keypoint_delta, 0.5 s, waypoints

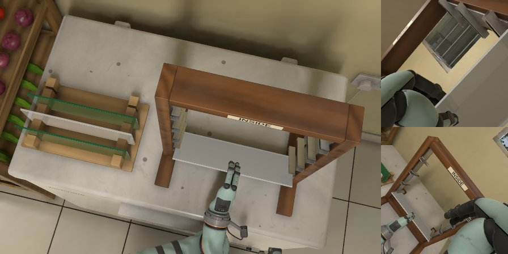R 125 673 -46, 0 100 0, 8 0 100, 81, tips 13 -10 103, 18 89 104, 3 90 105. L 129 1040 215, 21 23 95, -4 97 -22, 0, tips 13 -34 104, 21 -45 105, 6 -45 105. Base. Camera 2026, 2 96 29, 100 -2 0

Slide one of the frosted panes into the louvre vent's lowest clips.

R500500500 L506514526500501500500501500t506466479i494520488m498520485 B500500500
